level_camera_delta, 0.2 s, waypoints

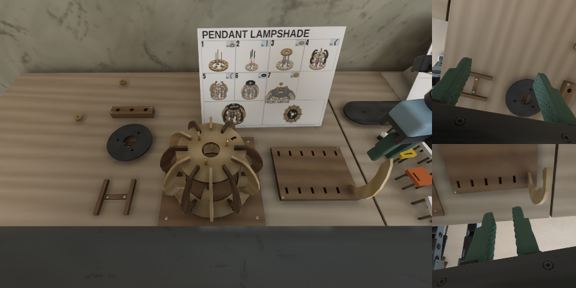R 319 312 183, -1 100 0, 99 1 14, 22. L -426 254 217, -21 98 -2, -5 1 100, 76. Base. Head 0 57. Camera 533, 0 84 54, 100 0 0

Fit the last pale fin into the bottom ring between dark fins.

R558518502500515499500 L501501501500501500500 B500500500 E498499
